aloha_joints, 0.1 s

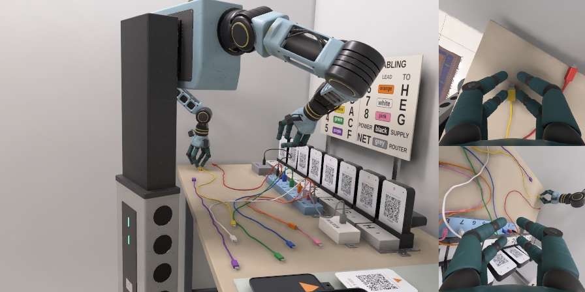R joints 20 71 -48 128 95 -49 -54, 332 -115 216, 0 70 -71, 1 71 70, 14, tips 19 -16 131, 19 15 131, -19 16 131, -19 -16 131. L joints 42 74 -89 101 56 -56 -135, 331 421 30, -2 17 -99, 100 7 -1, 14, tips 18 15 131, 19 -14 131, -19 -14 131, -19 14 131. Torso joints 841. Base. Camera -546 -959 407, 58 80 -18, 81 -58 3
[0.735, 1.300, -1.549, 1.761, 0.972, -0.986, -2.358, 0.12, 0.018, 0.015, 0.131, 0.019, -0.014, 0.131, -0.019, -0.014, 0.131, -0.019, 0.014, 0.131, 0.357, 1.242, -0.845, 2.231, 1.659, -0.861, -0.945, 0.13, 0.019, -0.016, 0.131, 0.019, 0.015, 0.131, -0.019, 0.016, 0.131, -0.019, -0.016, 0.131, 0.841, 0.000, 0.000, 0.000]

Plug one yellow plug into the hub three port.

[0.725, 1.281, -1.553, 1.735, 0.965, -0.972, -2.353, 0.14, 0.018, 0.016, 0.131, 0.019, -0.016, 0.132, -0.019, -0.015, 0.131, -0.019, 0.016, 0.131, 0.357, 1.241, -0.845, 2.230, 1.661, -0.862, -0.946, 0.13, 0.019, -0.016, 0.131, 0.019, 0.015, 0.131, -0.019, 0.016, 0.131, -0.019, -0.016, 0.131, 0.841, 0.000, 0.000, 0.000]
